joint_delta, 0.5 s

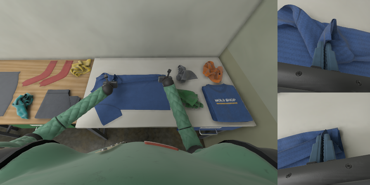R joints 4 11 -12 96 -5 -44 20, 809 -225 859, 82 0 -57, 0 -100 0, 3. L joints 12 38 -44 104 -11 -50 62, 746 234 868, 82 -1 -57, 0 -100 0, 3. Torso joints 930. Base. Head 0 58. Camera 129 2 1674, 52 0 -85, 0 -100 0

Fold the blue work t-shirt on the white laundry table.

R488497504496485533506497 L481492506491455521519497 B500500500 E500500
